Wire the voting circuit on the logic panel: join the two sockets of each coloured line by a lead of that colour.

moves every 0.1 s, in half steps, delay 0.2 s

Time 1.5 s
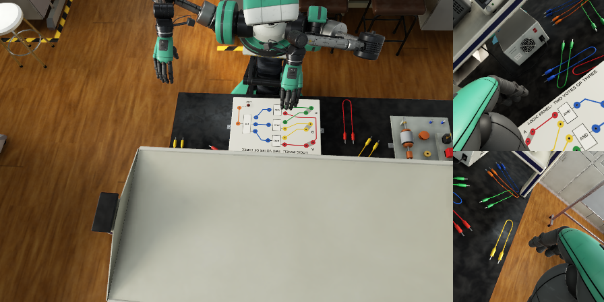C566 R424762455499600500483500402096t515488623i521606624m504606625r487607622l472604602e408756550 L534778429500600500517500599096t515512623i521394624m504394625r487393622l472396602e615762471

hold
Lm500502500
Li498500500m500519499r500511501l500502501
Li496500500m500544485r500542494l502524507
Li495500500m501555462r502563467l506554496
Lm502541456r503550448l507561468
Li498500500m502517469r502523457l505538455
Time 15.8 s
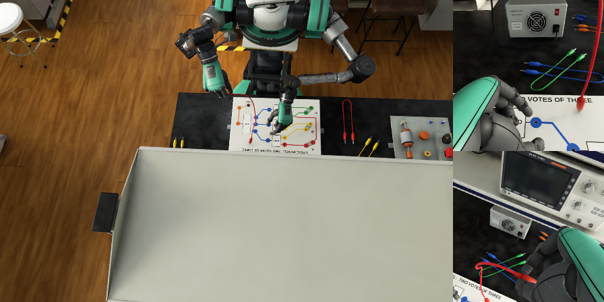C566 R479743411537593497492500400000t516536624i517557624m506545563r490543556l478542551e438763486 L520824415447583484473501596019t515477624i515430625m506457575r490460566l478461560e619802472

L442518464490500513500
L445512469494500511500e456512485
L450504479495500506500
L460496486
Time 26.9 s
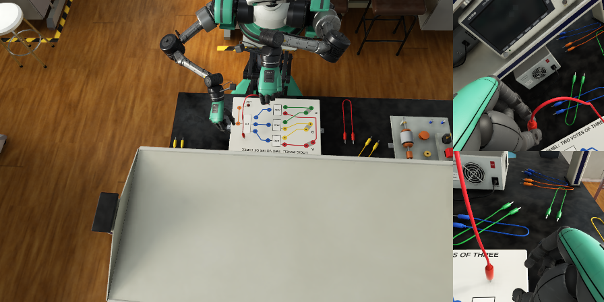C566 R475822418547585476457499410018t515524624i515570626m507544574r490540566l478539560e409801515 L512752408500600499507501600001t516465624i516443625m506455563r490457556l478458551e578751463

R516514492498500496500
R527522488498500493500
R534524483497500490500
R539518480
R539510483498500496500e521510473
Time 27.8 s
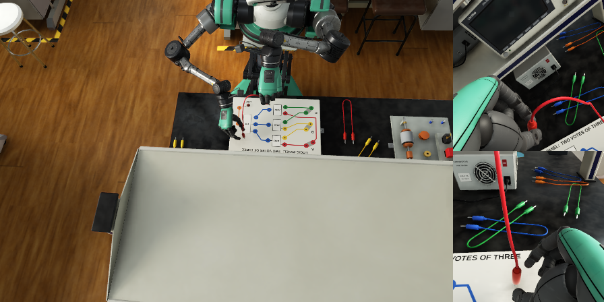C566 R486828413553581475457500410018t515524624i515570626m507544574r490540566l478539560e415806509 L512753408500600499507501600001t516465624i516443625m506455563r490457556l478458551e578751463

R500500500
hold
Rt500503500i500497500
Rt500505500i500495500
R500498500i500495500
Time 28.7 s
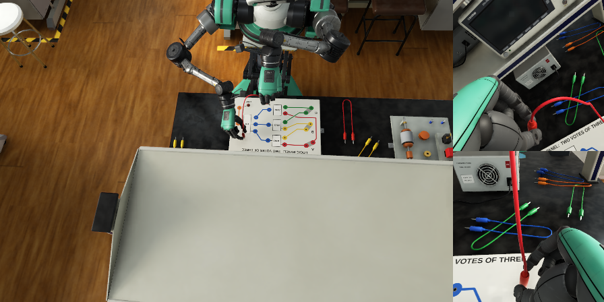C566 R488827411553581475457500410010t515529624i515564626m507544574r490540566l478539560e416806508 L512752408500600499507501600001t516465624i516443625m506455563r490457556l478458551e578751463

R500500500t500503500i501494500
Rt500504500i500494500
Rt499500500i500497499
Rt500506498i501492497m500500499r500500499l501500499
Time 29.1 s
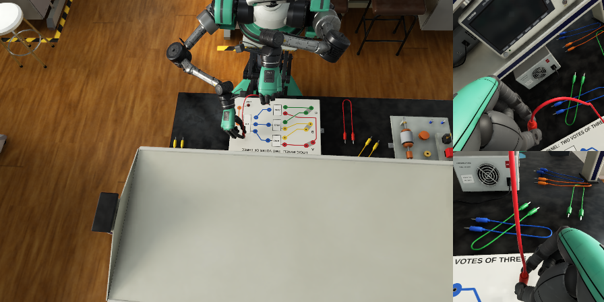C566 R488827411553581474457499410004t515532624i516557626m507544574r490540566l478539560e416806508 L512752408500600499507501600001t516465624i516443625m506455563r490457556l478458551e578751463

Rt501513496i502487495m500500497r500500497l501500497
Rt502518494i503484493
Rm500500497r500500497l501500497
Rt502518494i503484493m500500497r500500497l501500498
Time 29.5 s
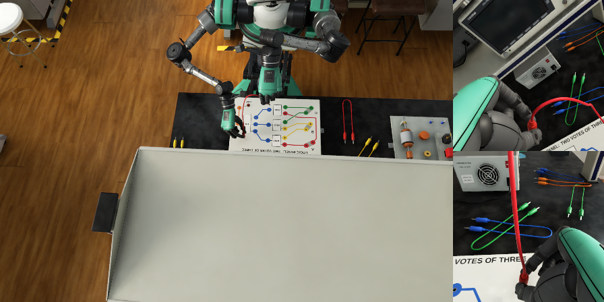C566 R488827411553581475457500410002t515532624i516555625m507544573r490540564l479539558e416806507 L512752408500600499507501600001t516465624i516443625m506455563r490457556l478458551e578751463

Rm500500497l500500498 Lt501483494
Rm500500497r500500497l500500498
R500498500 L502502501
R500492500i503484494m500500497r500501497l500501498 L511512499502502504500
R500484500 L527528495504506508500
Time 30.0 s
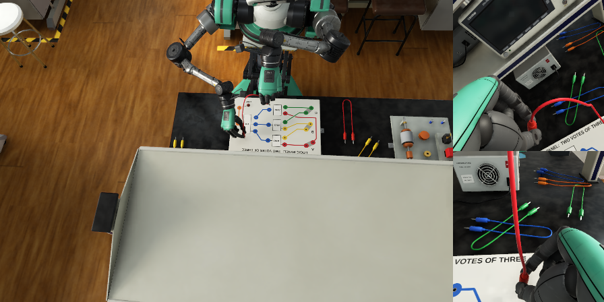C566 R488827411553581475457500410002t515533624i516555625m507544568r490540560l479539554e416806507 L512752408500600499507501600001t515465624i516443625m506455563r490457556l478458551e578751463

R502474501m500500497l500501498 L544548489504510514500
R507468501m500500497r499501498 L558566487505512517500
R520470500498502499500 L572582486507516521500
R536478500497504495500t504516495i501483493m500501498r500501499l500501499 L582592483509518525500
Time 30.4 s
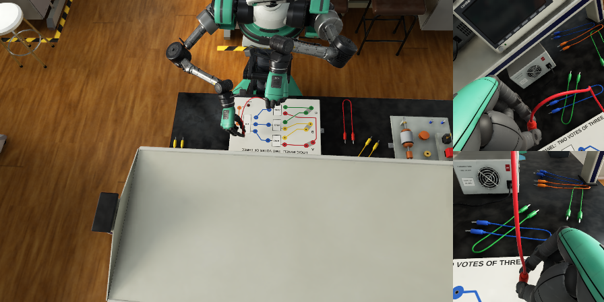C566 R488824411553581474457500410001t514534624i518555626m507544565r490541557l479541552e416805507 L518760407493600501512499599001t515465624i516443625m506455563r490457556l478458551e585757461

R553490501496506492500 L586598481509520527500e613590528
R563498501495508491500r500502499e531514474 L586600481509520527500e606582543
R570502502493510489500e537516473 L586600481509520527500
R572500503493510489500 L586598481509520527500
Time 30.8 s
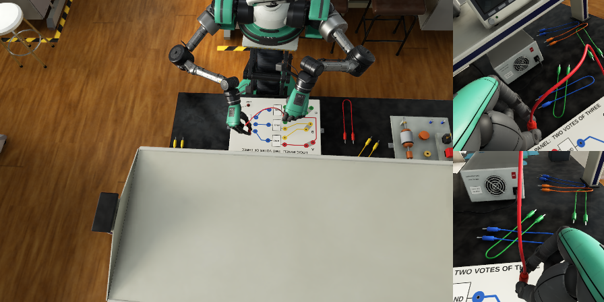C566 R496820411555578471454499411002t515533624i517555626m507545562r490542556l478542551e419806503 L535780404477597508525498597001t515465624i516443625m506455563r490457556l478458551e608776463

R572502503496510489500 L586600481506518528500
R567500502495510491500 L587600480506518528500
R560500501495508491500 L580596482506518525500
R553502501495506491500 L568588485507516521500
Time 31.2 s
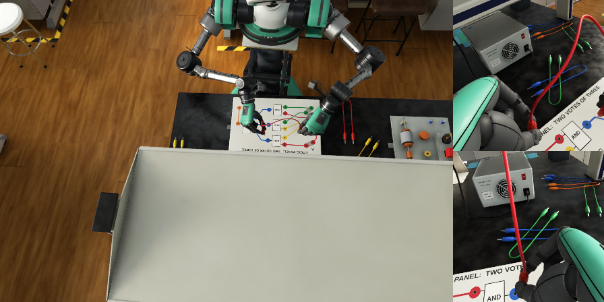C566 R511820411558573464448500415002t516533624i517555626m507545562r490543556l478542551e428810498 L552800400461590518539499592001t515465624i516443625m506455563r490457556l478458551e625790474

R544502502495506493500e531508484 L541578494504510514500
R536500503497506495500 L510568503503506510500
R527498501498504496500 L491556511
R520500500498502496500 L484540510
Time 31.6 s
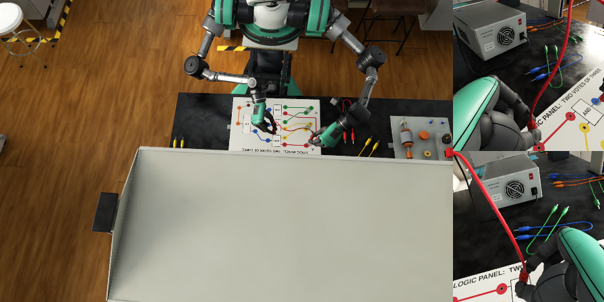C566 R522821411560568458444499417002t516533624i517555626m507545562r490543556l478542551e436813494 L563818398451584526548501588001t515465624i516443625m506455563r490457556l478458551e630799481

L489520507
L495506503
hold
R502498501
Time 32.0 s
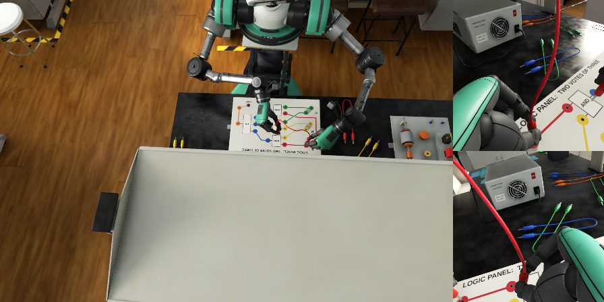C566 R525821411561566457442500418002t516533624i517555626m507545562r490543556l478542551e440814492 L561825400451583526549502587001t515465624i516443625m506455563r490457556l478458551e630802483

hold
L500500500500500497500e503492500
L500502500498500496500
L500502500498500493500
L499506502496500492500
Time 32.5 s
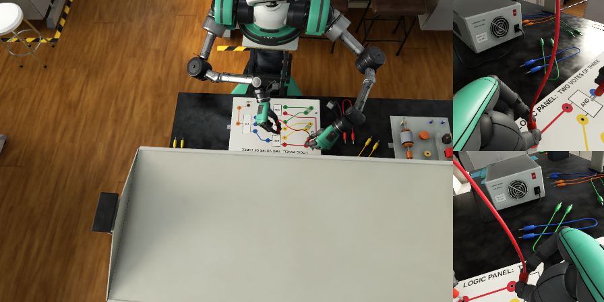C566 R526821411561566457442500418002t516533624i517555626m507545562r490543556l478542551e440814492 L561825400451583526549501587001t515465624i516443625m506455563r490457556l478458551e630802483

L499504502496500492500
L500504503498500493500
L502504501
L500506500
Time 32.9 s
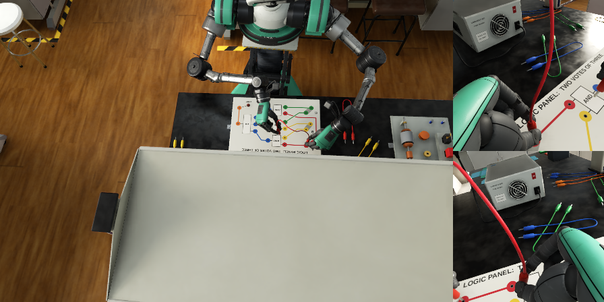C566 R526821411561566457442500418002t516533624i517555626m507545562r490543556l478542551e440814492 L561827400456586524549501587001t515465624i516443625m506455563r490457556l478458551e631801483

L500506500
L499506502
L499504502
L500504500
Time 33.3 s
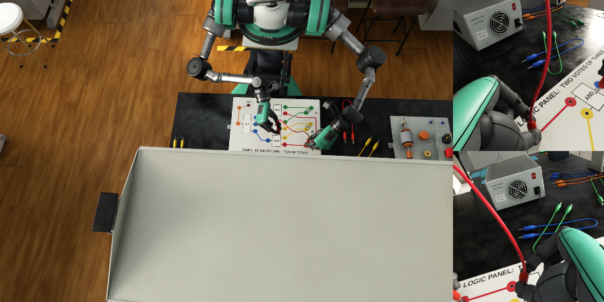C566 R526821411561566457442500418002t516533624i517555626m507545562r490543556l478542551e440814492 L561828400457587524549500587001t515465624i516443625m506455563r490457556l478458551e631801483

L500506500
L500506500
L500506500
L500506500
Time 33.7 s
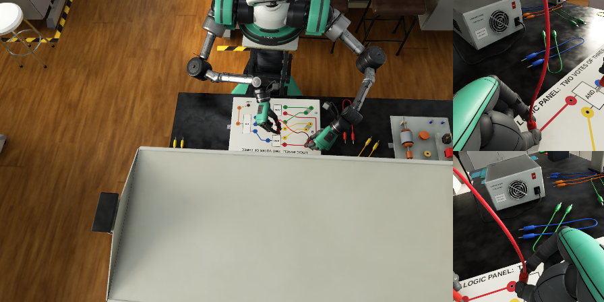C566 R526821411561566457442500418002t516533624i517555626m507545562r490543556l478542551e440814492 L561829400457587524549500587001t515465624i516443625m506455563r490457556l478458551e631801483

hold
hold
Lt502480492i503519492
L500506500t503473488i505525488
Lt503472488i505526487
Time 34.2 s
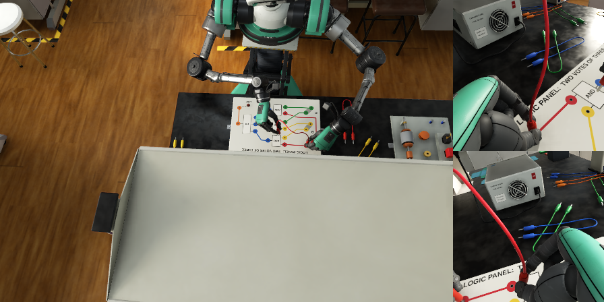C566 R526821411561566457442500418002t516533624i517555626m507545562r490543556l478542551e440814492 L561830400457587524549500587001t516465624i516443625m506455563r490457556l478458551e631802483

Li506527487
L500506500
L500508503
L500510503
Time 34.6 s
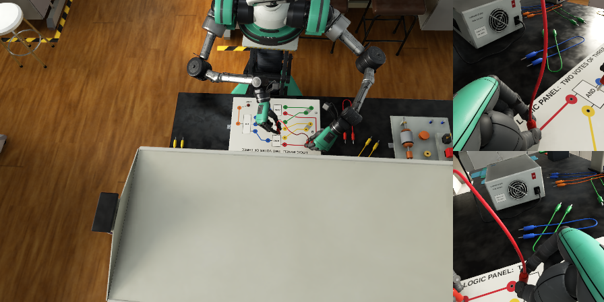C566 R526821411561566457442500418002t516533624i517555626m507545562r490543556l478542551e440814492 L561830400457587524549500587000t516464624i516443625m506455563r490457556l478458551e631802483

L500510500
L500512500
L500514500
L503516500
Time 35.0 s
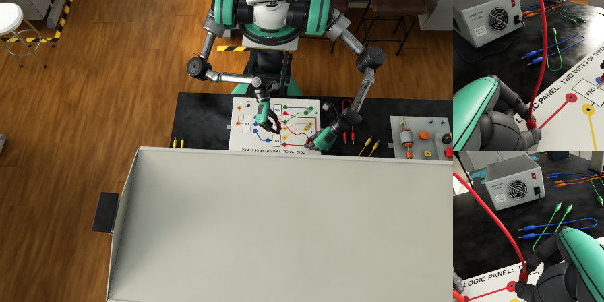C566 R525820411561566457442500418002t516533624i517555626m507545562r490543556l478542551e440814492 L561831400457587524549501587000t516464624i516443625m506455563r490457556l478458551e631802483

L503518500
L502522501
L502524501
R500500497
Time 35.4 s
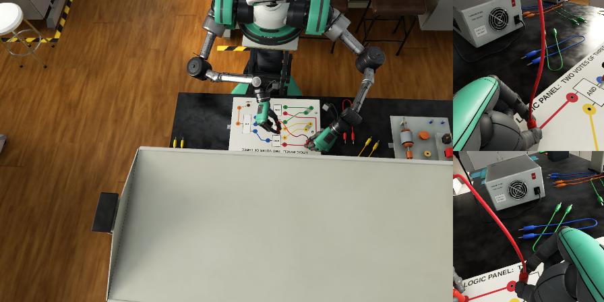C566 R525820411561566457442500418002t516533624i517555626m507545562r490543556l478542551e440814492 L561832400456587523549501587000t517464624i516443625m506455563r490457556l478458551e631803483

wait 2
Lt500472488
L503514500
L500506500
L500500500t499479492i504521491
L500498500t500493498i501507498
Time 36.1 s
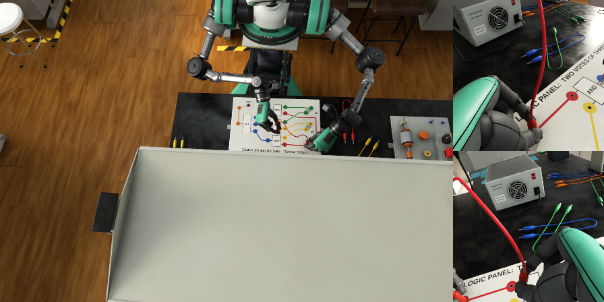C566 R525820411561566457442500418002t516533624i517555626m507545562r490543556l478542551e440814492 L561833400456587523549501587000t518464624i516443625m506455563r490457556l478458551e631803483

Lt501500500i500499500
Lt501501500i500499500
Lt501501500i500498500
Lt500502500i500498500
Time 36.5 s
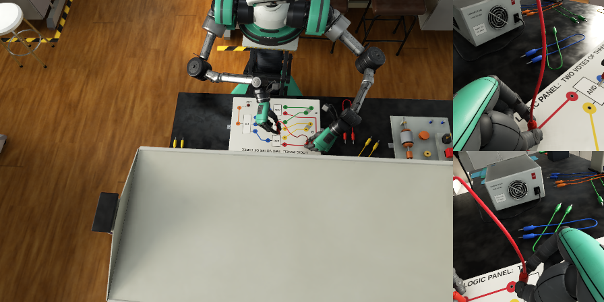C566 R525820411561566457442500418002t516533624i517555626m507545562r490543556l478542551e440814492 L561832400457587524549500587002t517466625i516442626m506455563r490457556l478458551e631803483

Lt499505499i499495499m500500502r500501501l500501501
Lt498506500i499494500m500500504r500501502
Lt498504500m500501504r500502506l501502505
Rt501517494 Lm500503505r500501504l501501504
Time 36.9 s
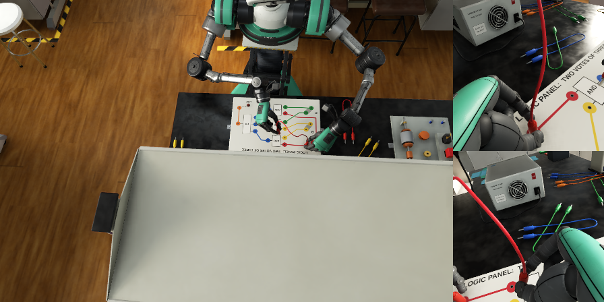C566 R525820411561566457442500418002t516533624i517555626m507545562r490543556l478542551e440814492 L561833400457587524549500587008t517469624i516438625m506455564r490457556l478459551e631803483

R500500500502498501500 L503498500t499500500m500501505r500501507l501502504
R502496494502490507500 L517486491m500500503r500501505l501501504
R504492485503478512500 L532474482499498502500m500500502r500502503
R507488478505466519500 L536470483501486508500m500500502r500500502l500499503
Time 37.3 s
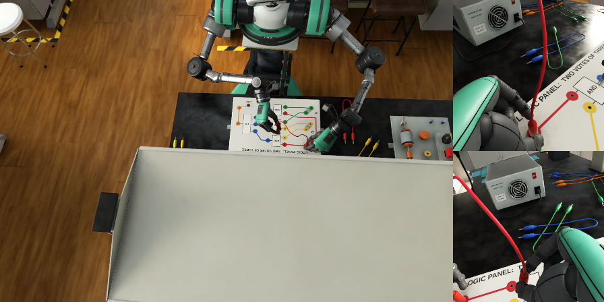C566 R526821411561567458444500417002t515533624i517555626m507545562r490543556l478542551e440814492 L562832400457587524549500587011t516472625i515434626m506457570r490459563l478461556e631803483

R509486472506458525500 L531474489503470515500m500500502r500500501
R512482469505454527500 L524476496504458521500m500500502l500500501
R514486470506454525500e513448474 L518480499506452525500m500499502
R517500475504460521500 L516482500507450526500
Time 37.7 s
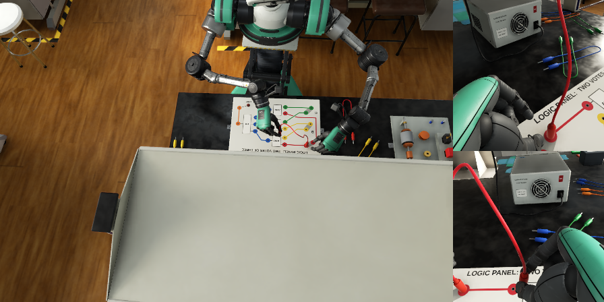C566 R527819406559577476466496406002t515533624i517555626m507545562r490543556l478542551e440808489 L568826396447583518536502593011t515472625i515434626m507457572r490460566l478461560e633801485

R523516480503470515500 L514484501506452525500
R527534488503484510500 L510486503504460521500
R527538495 L508488503505470517500
R516530500 L504494501503484510500
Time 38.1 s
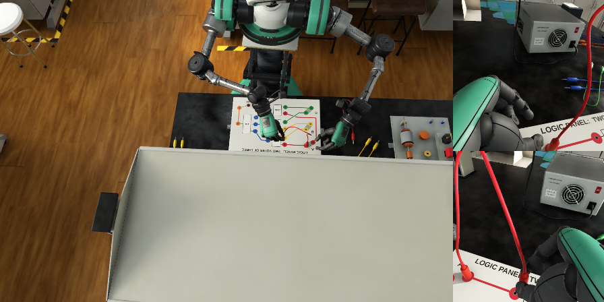C566 R531820402552585493492497400002t515533624i517555626m507545562r490543556l478542551e444800484 L570822396430572499502502600012t515472625i515434626m507457574r490460566l478461560e641797495

hold
L500500500500498500500
hold
hold
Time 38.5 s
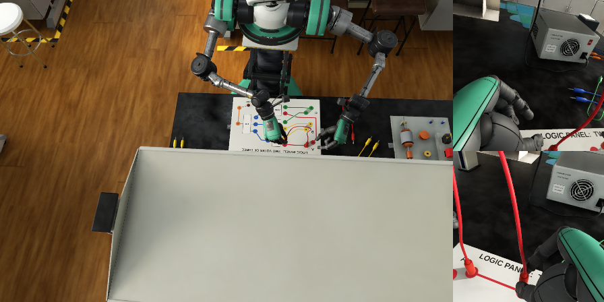C566 R534825401551586493493497400002t515533624i517555626m507545562r490543556l478542551e447802483 L571821395427568493491501600012t515472625i515434626m507457574r490460566l478461560e643795498

hold
R500502500
R498506499t503517494
R497506500
R497506500
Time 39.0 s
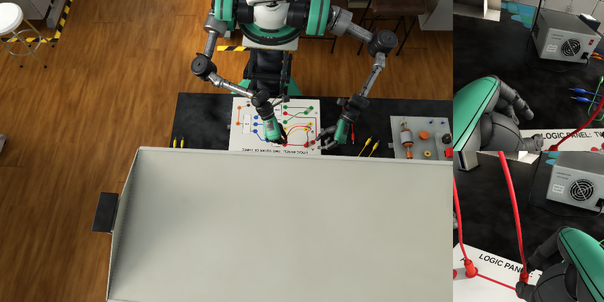C566 R534825401551586493493497400002t515533624i517555626m507545562r490543556l478542551e447802483 L571821396427568492491501600012t515472625i515434626m507457574r490460566l478461560e643795498

R500506500
R500506500
R500506500
R500506500
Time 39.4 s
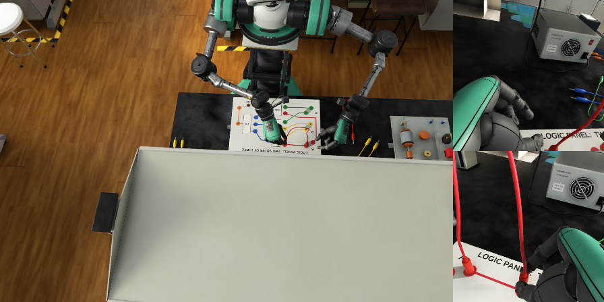C566 R533827401551586493493497400002t516534624i517555626m507545562r490543556l478542551e447802484 L571821396427568492491501600012t515472625i515434626m507457574r490460566l478461560e643795498

R500506500
R500506503
R499506502
R500504500
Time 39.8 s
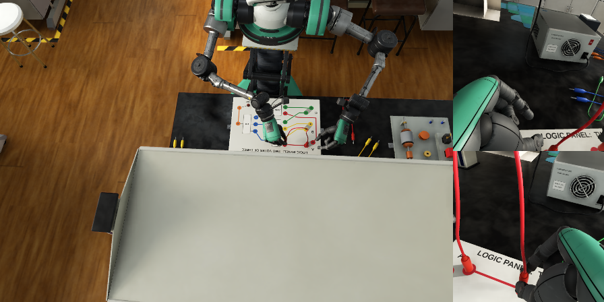C566 R533828401551586493493497400002t516534624i517555626m507545562r490543556l478542551e447803484 L571821395427568492491501600012t515472625i515434626m507457574r490460566l478461560e643795498

R500506500
hold
hold
R500504500
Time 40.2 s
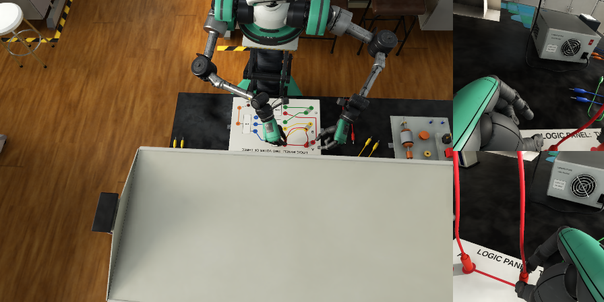C566 R533829401551586493493497400002t516534624i517555626m507545562r490543556l478542551e447804484 L571821396427568492491501600012t515472625i515434626m507457574r490460566l478461560e643795498

hold
hold
Rt502520493i503479491m500500501r500500501
Rt504531486i506469483l500500501
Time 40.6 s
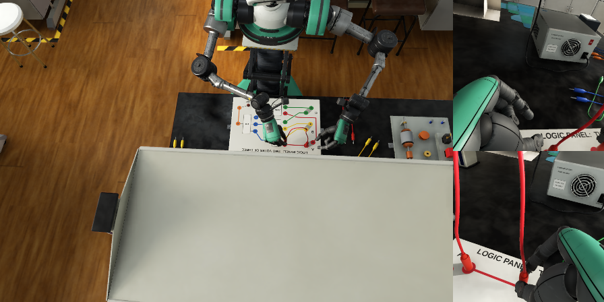C566 R533829401551586493493496400002t516534624i517555626m507545562r490543556l478542551e447804484 L571821396427568492491501600012t515472625i515434626m507457574r490460566l478461560e643795498

R499504502t504535483i506465479
R500504500t505536482i506464478
R500508500r500500499l500500499
R500512500
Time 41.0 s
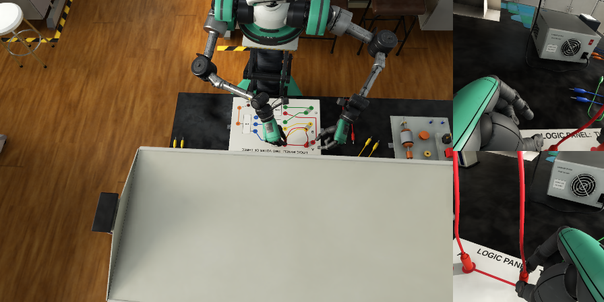C566 R533829401551586493493496400001t515534624i517555626m507545563r490543557l478542552e447804484 L571821396427568492491501600012t515472625i515434626m507457574r490460566l478461560e643795498

R499512502
R499510502
R499512502
R499514502
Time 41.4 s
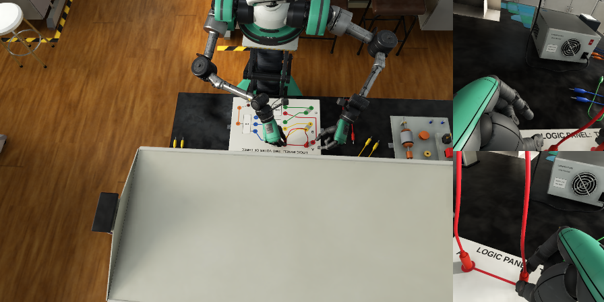C566 R533831401551586493493496400000t516534624i516555626m507545563r490543556l478542551e447805484 L571821396427568492491501600012t515472625i515434626m507457574r490460566l478461560e643795498

R499516502
R497518500
R497520500
R499522502
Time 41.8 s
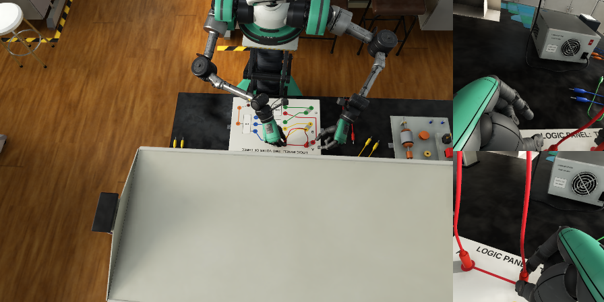C566 R533831401551585493493496400000t516534624i516555626m507545563r490543556l478542551e447805485 L571821396427568492491501600012t515472625i515434626m507457574r490460566l478461560e643795498

R499520502
R497522500
R497522500
hold
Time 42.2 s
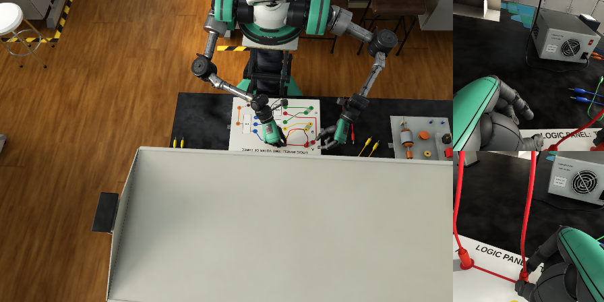C566 R533832401552585492493496400000t517535624i516555626m507545563r490543556l478542551e447806485 L571821396427568492491501600012t515472625i515434626m507457574r490460566l478461560e643795498

hold
R499510502e500494497
R502500501t502528488i506472485
R502498501t501510497i502490496
Rt501500500i500501500
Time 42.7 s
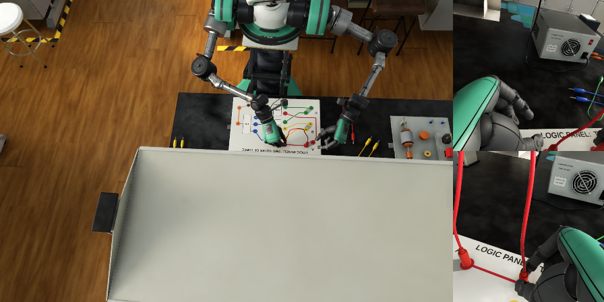C566 R533832401551585493493496400000t516534624i516555626m507545563r490543556l478542551e447805485 L571821396427568492491501600012t515472625i515434626m507457574r490460566l478461560e643795498

Rt501499500i500501500
Rt501498500i500501500
Rt501498500i500501500
Rt500495500i499506499m500499502r500499501l500499501
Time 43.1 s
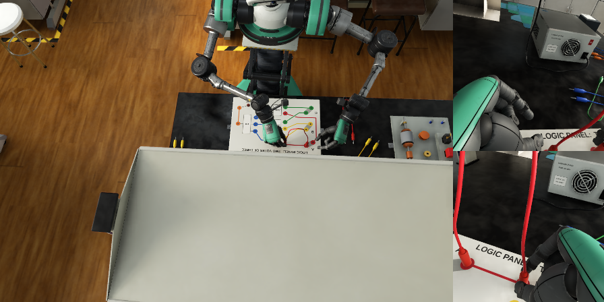C566 R533832401551586493493497400004t516532624i516558626m507545563r490543556l478542551e447805484 L571821396427568492491501600012t515472625i515434626m507457574r490460566l478461560e643795498

Rt499494500i499509499m500499505r500499502
Rt499497500m500499504r500498506l500499504
Rt499500500i500503500m500498505r500499505l502498505
R497496500m500498504l501499506 L499498502
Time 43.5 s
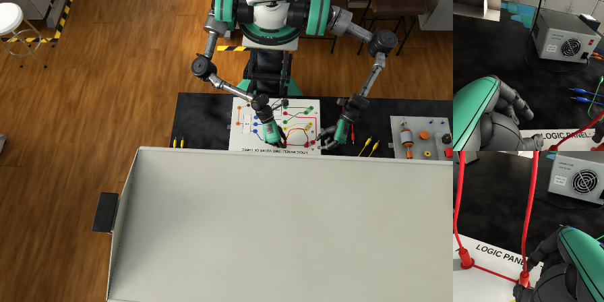C566 R533832401551586493493497400012t516527624i515564625m507544567r490542557l477541552e447805484 L571821396427568492491501600012t515472625i515434626m507457574r490460566l478461560e643795498

R483488502i500499500m500499504r500498503 L497490513501504498500
R463478504r500498503l500500503 L493480528500508497500
R440476509503508502500r500499503 L490468545498514493500
R423482511506520505500m499501501 L483458560499520492500
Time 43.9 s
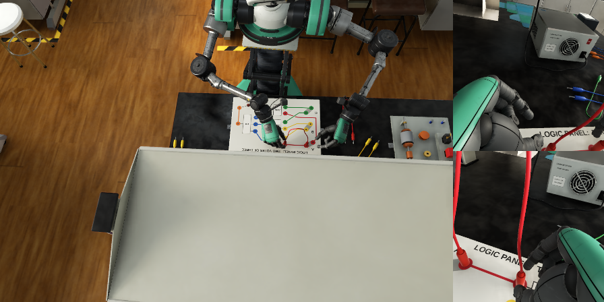C566 R531831401551586493492497400011t516528624i516566625m507542572r490540563l478539558e446804485 L571820397427568494492501600012t515472625i515434626m507457574r490460566l478461560e644794499

R405492511509534507500m499501501r500501501e451488520 L467448574497526490500
R390502513514542508500t499501500i499499500m500501502r500501501e450486522 L448450579497528490500t500502500i500498500
R383504512515548510500t500508498i501493498m500501501r500501500e454486523 L418466565497528490500t500505500i500495500e492502481
R382504514515548510500t500501500i500499500m500501501r500500501e460488522 L394484544499526492500e472532448
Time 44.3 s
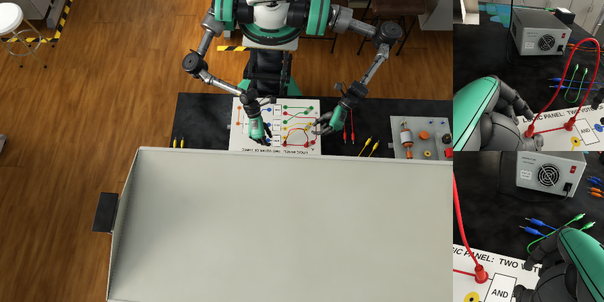C566 R514828404546588489475501403011t516528624i515566625m506543573r490540565l478539559e437803488 L565811411432573503507502600012t515472625i515434626m507457574r490460566l478461560e647789503

R383504512517548511500t501508498i501491498m500501500r499500500e465486521 L378502526499522492500e453550424
R382504511517550511500t502518494i503482494m500500497r500500497l501501498e471486518 L376512515499518492500
R382502511516550512500t500502500i500498500m500500501r500501500l501500500e475486516 L376514509498516493500
R382504514516548512500t499491503i498510503r500500501l500500501e476486514 L375518506498516493500
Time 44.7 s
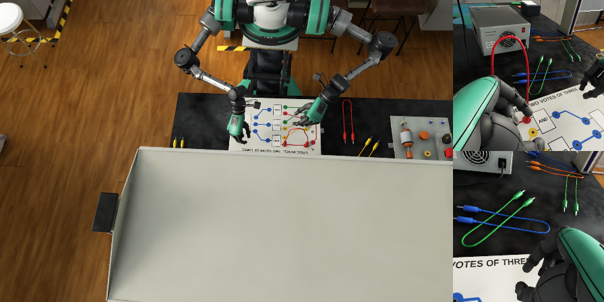C566 R489829407536592485444508418002t516535623i516559624m506544574r490540566l478539559e428800493 L544809420438577513524503597019t515477625i515430626m507456574r490460566l478461560e642793495

R382504514517548511500m500500502e480486512 L378520500498516493500
R382504511515550510500e484488510 L380526494498516493500
R382502511515550510500t500497500e488488509 L382530486498514493500
R383504512516548512500e492488504 L382534481498514493500
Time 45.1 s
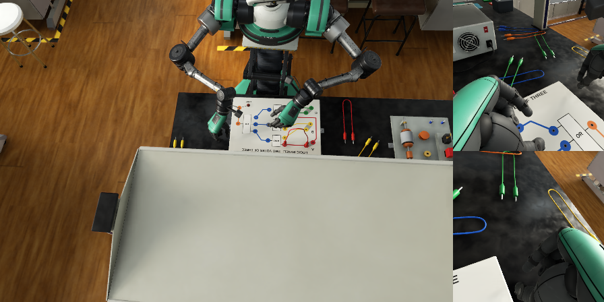C566 R464830409524596485418511444008t515531624i515563625m506544574r490540566l478539559e422797497 L519813420444580520535502594019t515477625i515429626m507456574r490460566l478461560e625802478

R382504511516548512500e494486501 L386538474497514495500
R382506511517550511500e500488497 L390544469497514495500
R383504510515550510500e503488492 L393544464497514495500
R386504512514548511500e509488489 L397542462497514495500
